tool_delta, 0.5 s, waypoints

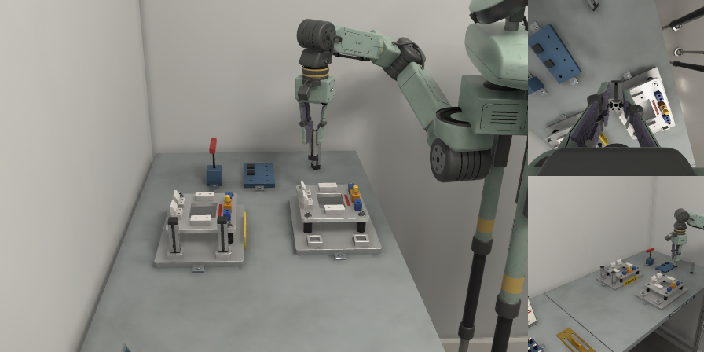R 119 504 1389, 0 100 0, 90 0 -43, 19. Base. Camera 669, 0 40 92, 100 1 0

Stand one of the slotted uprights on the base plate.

R314575489501499466481 B500500500
